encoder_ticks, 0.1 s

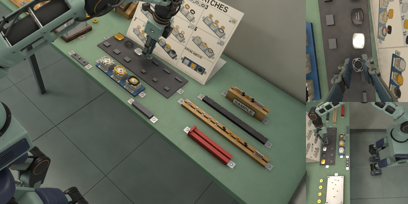R joints 18 62 24 62 -10 62 -100, 662 -6 872, -3 21 -98, 99 17 1, 25. Torso joints 371. Base. Camera -3 -536 1616, 51 36 -78, 67 -73 11
2252,2750,2325,2754,1929,2753,911,25,371,0,0,2048

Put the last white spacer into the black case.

2283,2681,2330,2846,1941,2727,926,21,371,0,0,2048
